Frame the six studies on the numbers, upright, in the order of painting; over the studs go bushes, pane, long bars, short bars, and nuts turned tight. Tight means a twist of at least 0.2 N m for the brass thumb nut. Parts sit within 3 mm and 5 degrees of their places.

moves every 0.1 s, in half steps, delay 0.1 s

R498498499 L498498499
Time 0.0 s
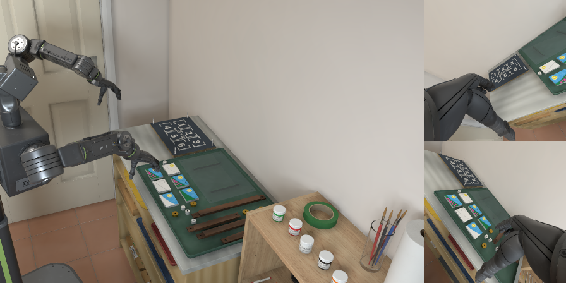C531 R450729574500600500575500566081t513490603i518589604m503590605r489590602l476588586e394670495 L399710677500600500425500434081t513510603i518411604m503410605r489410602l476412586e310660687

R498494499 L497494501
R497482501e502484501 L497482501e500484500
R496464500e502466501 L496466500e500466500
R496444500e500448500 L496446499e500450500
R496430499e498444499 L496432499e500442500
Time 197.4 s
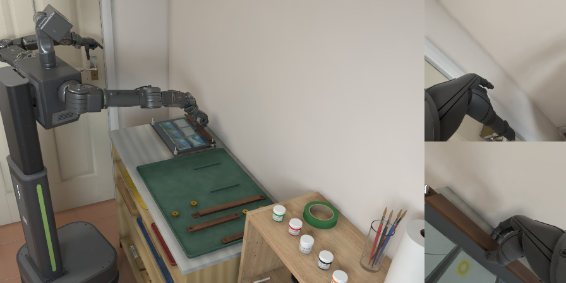C531 R498776747499600501588500547025t513520605i520558605m505558605r491536547l482533544e444703673 L352707812528591530438542434060t512510603i513411604m506463562r492466556l482467550e252693765

Rt500498500i500503500m500503500
Rt500498500m500502500l501500500
Rr500499501l501500501
Rr500500503l500500503
Rl500499502
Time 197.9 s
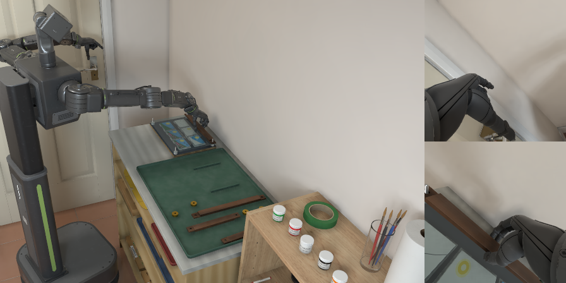C531 R498776747499600501588500547029t513518605i520560605m505560605r492536548l482533544e444703673 L352707812528591530438542434060t512510603i513411604m506463562r492466556l482467550e252693765

R499492497r500500503l500499502
R499478497l500500501
R498452489503498499500l501500501
R493420474503498497500r500500502l501500501e535426453
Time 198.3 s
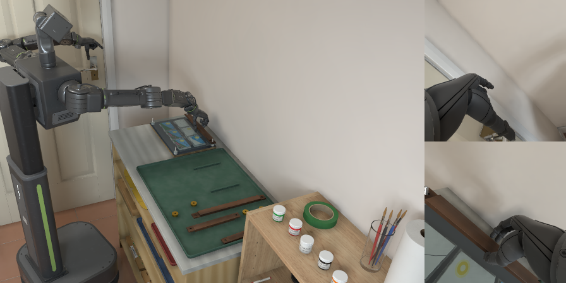C531 R498774747500600501588500547030t513518605i520560605m505560605r492536551l482533547e444702673 L352707812528591530438542434060t512510603i513411604m506463562r492466556l482467550e252693765

R488396446505498493500l500500501
R480390413506496490500l500500501
R474394385507494488500r500500501l500500502e546412346
R468396366508492484500e535436320
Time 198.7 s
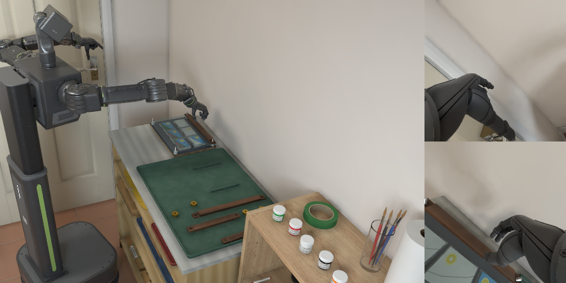C531 R496757737505600504587493549030t513518605i520560605m505560605r492536553l482532548e453685656 L352707812529591530438542434060t512510603i513411604m506463562r492466556l482467550e252693765

R466396359509492482500t500501500e519454312
R465396356509492482500r500499501e501462314
R465396356511494483500l500500501e483470316
R465398356511492483500
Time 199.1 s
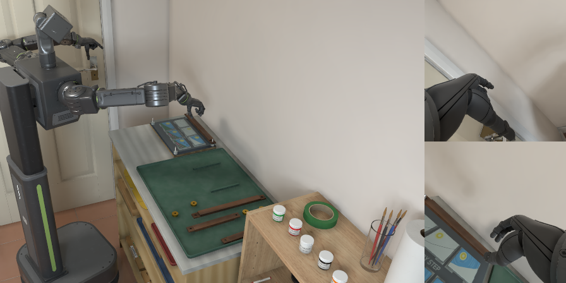C531 R492741715515598510584482552029t513519605i520560605m505560605r492535554l482532550e455678626 L352707812529591530438542434060t512510603i513411604m506463562r492466556l482467550e253694765

R466398354511492483500r500499501
R466400354511492483500
R466400354511492483500
R465400356511494483500
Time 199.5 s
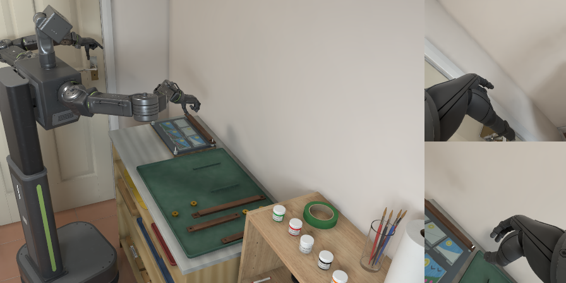C531 R487725693524596517579470554029t513519605i520560605m505560605r492534555l482532550e446681597 L352707812529591530438542434060t512510603i513411604m506463562r492466556l482467550e253694765

R468402361509494482500
R468408370508494484500
R473426391508494486500
R481448422
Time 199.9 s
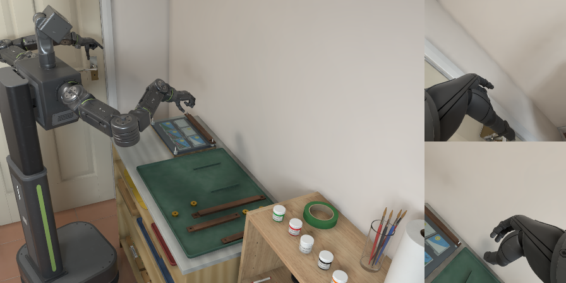C531 R483710672532592524574460554029t513519605i520560605m505560605r492534555l482532550e431693578 L352707812528591531438542434060t512510603i513411604m506463562r492466556l482467550e253694765

R490470453
R496486477501498498500
hold
hold
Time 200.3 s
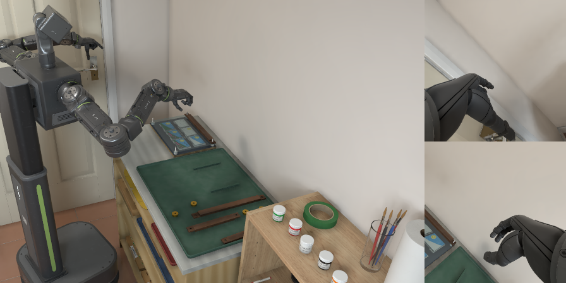C531 R482707667533591525572458555029t513519605i520560605m505560605r492534555l482532550e426697574 L352707812528591531438542434060t512510603i513411604m506463562r492466556l482467550e253694765

hold
R497498497
hold
B500496498
B500490495
B500482491
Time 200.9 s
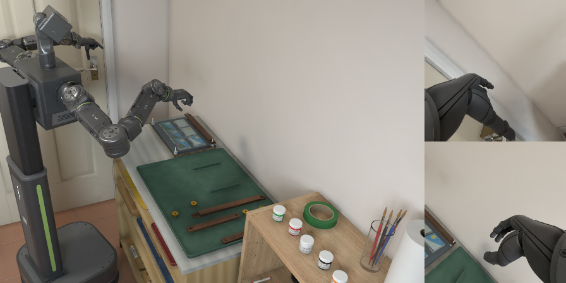C531 R482706666534591525573458555029t513519605i520560605m505560605r492534555l482532550e427697572 L352708812529591530438542434060t512510603i513411604m506463562r492466556l482467550e255694765

B499475487
B499468483
B499461479
B499454476
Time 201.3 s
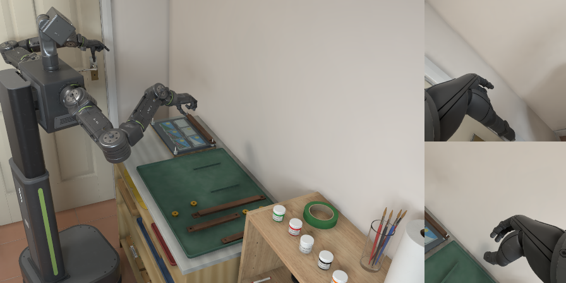C531 R488707654534591524574458552029t513519605i520560605m505560605r492534555l482532550e429698563 L363707804530591529436542436060t512510603i513411604m506463562r492466556l482467550e263694761

B498448474
B498444471
B498439468
B497435466
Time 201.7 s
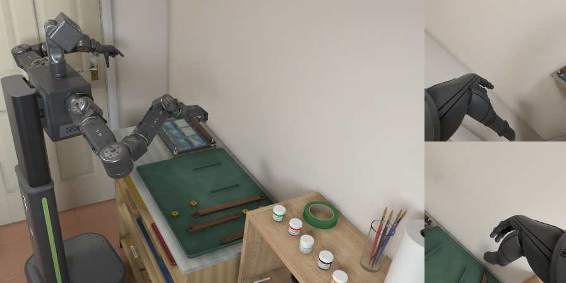C531 R500707626536591521578458547029t513519605i520560605m505560605r492534555l482532550e435698540 L387707785532591527431542441060t512510603i513411604m506463562r492466556l482467550e283694749

B497432465
B497430463
B497427462
B497426461
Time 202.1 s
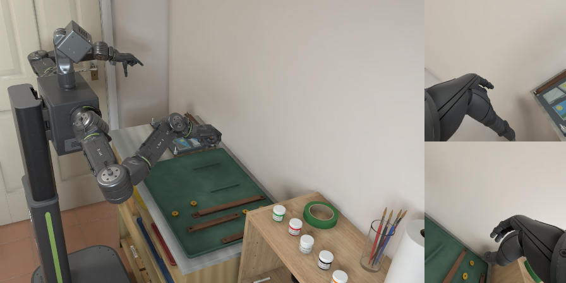C531 R514707582538591517583458537029t513519605i520560605m505560605r492534555l482532550e440698500 L420707753535591523425542449060t512510603i513411604m506463562r492466556l482467550e317694727

B497426461
B497427462
B496428463
B497431464
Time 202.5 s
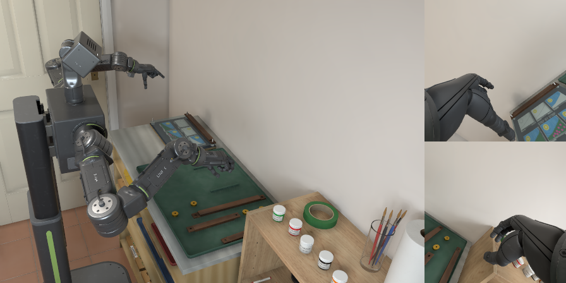C531 R524707539540591513586458528029t513519605i520560605m505560605r492534555l482532550e440698465 L449707719537591520420542458060t512510603i513411604m506463562r492466556l482467550e342694704

B497434465
B498437467
B497441469
B498447472
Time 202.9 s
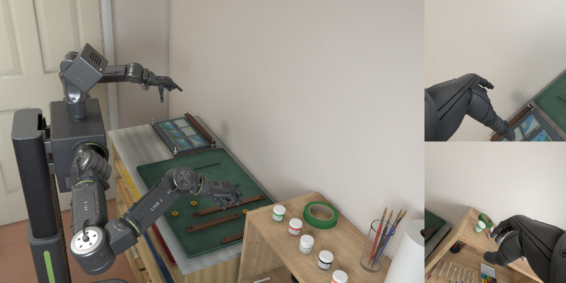C531 R527707503541591509589458520029t513519605i520560605m505560605r492534555l482532550e438698442 L468707689538591516416542465060t512510603i513411604m506463562r492466556l482467550e359694688

B498452475
B499458478
B499465482
B500472485
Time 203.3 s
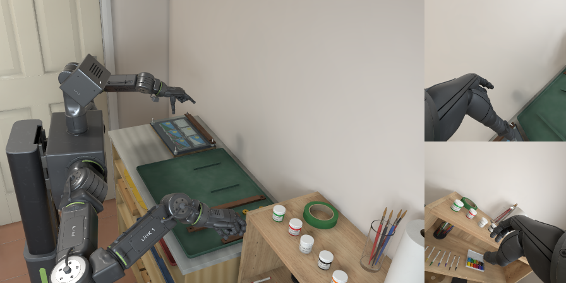C531 R527707471541591506590458513029t513519605i520560605m505560605r492534555l482532550e434697415 L484707661540591513414542472060t512510603i513411604m506463562r492466556l482467550e376694667

B500479489
B500486493
hold
hold
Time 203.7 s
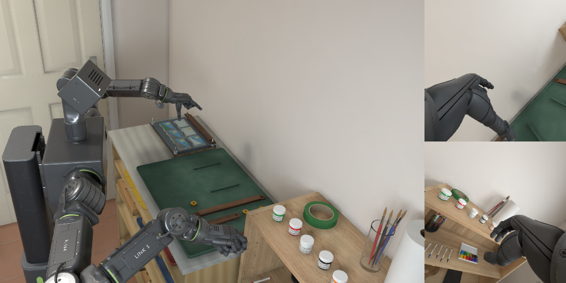C531 R527707460541591505590458511029t513519605i520560605m505560605r492534555l482532550e432697408 L489707651540591512413542474060t512510603i513411604m506463562r492466556l482467550e380694661

hold
hold
hold
hold
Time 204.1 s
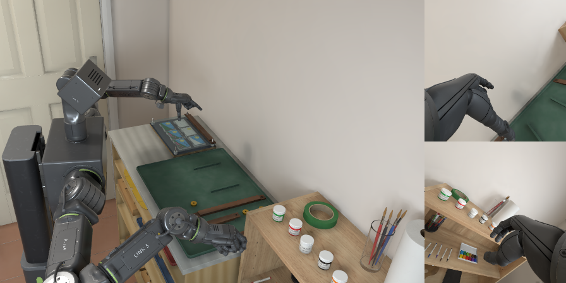C531 R527706460542591505590458511029t513519605i520560605m505560605r492534555l482532550e432697408 L488707652540591512413542474060t512510603i513411604m506463562r492466556l482467550e380694661

hold
hold
hold
hold
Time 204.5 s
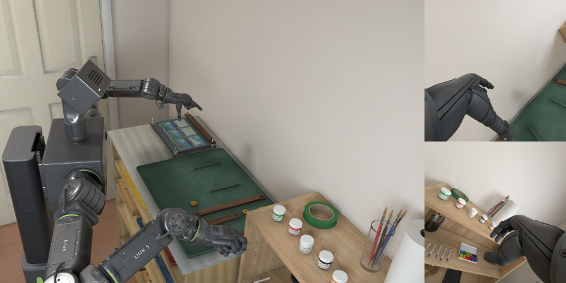C531 R527707460542591505590458511029t513519605i520560605m505560605r492534555l482532550e432697408 L489707651540591512413542474060t512510603i513411604m506463562r492466556l482467550e380694661

Li501500500m500500503
Li503499500m499497517
Li505499500m498484534
Li506500501m499458538
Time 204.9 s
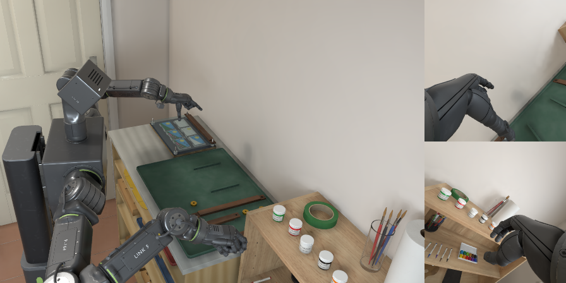C531 R527707460542591505590458511029t513519605i520560605m505560605r492534555l482532550e432697408 L489707651540591512413542474060t512510603i514411604m505463567r492466556l482467550e380694661

Li504500500m500451525
Lm502465508
Lm502482500
Lm501494500
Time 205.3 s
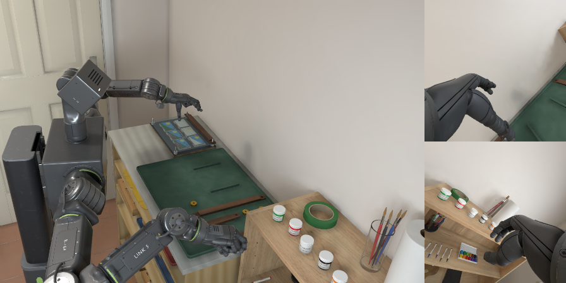C531 R527707460542591505590458511029t513519605i520560605m505560605r492534555l482532550e432697408 L489707651540591512413542474081t512510603i520413605m505415605r492466556l482467550e380694661

Lt500498500i500501500m500504500
L502504494500504500500t500493501i500507500m500511500
L509512488499510502500t500488501i500510500m500512500
L527532468499526508500t500486501m500512500
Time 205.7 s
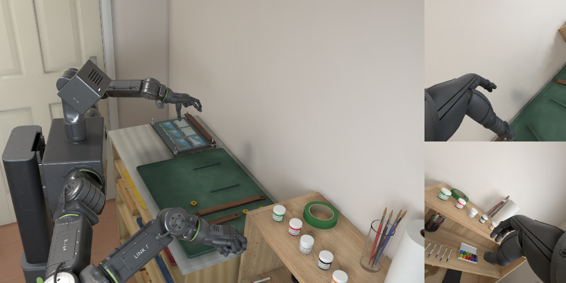C531 R527707460542591505590458511029t513519605i520560605m505560605r492534555l482532550e432697408 L489708651540591512413542475074t513506604i519419606m505419605r492466556l482467550e380693661

L547554445497542514500t500488500i500509499m500512500
L568576423497560518500t500489500i500510500m500512500
L580590409498570521500t500488500i500511500m500512500
L587598401502576522500t500489500i500511500m500505500
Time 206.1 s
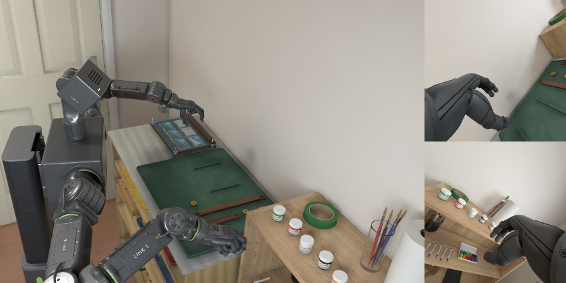C531 R527707460542591505590458511029t513519605i520560605m505560605r492534555l482532550e432697408 L495714644536593504407536491049t513492605i519429605m505432605r492466556l482467550e386691663

L591602396504578523500t500497500i500505500m500504500
L592604394507580522500t500497500i500504500m500502500
L593604392508580523500m500503500e675494473
L593604392511580521500t500499500m500501500e682510454
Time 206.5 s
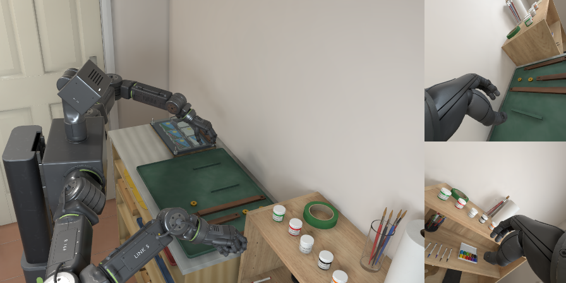C531 R527707460542591505590458511029t513519605i520560605m505560605r492534555l482532550e432697408 L511733626520598493409521536032t512484605i519439605m505439605r492466556l482467550e415688663

L594604390512580520500t500497500i500502500m500502500e686524434
L592614390515580517500t500499500i501500500m500499500
L588622393516578515500
L575632405514568509500i500499500m500499500
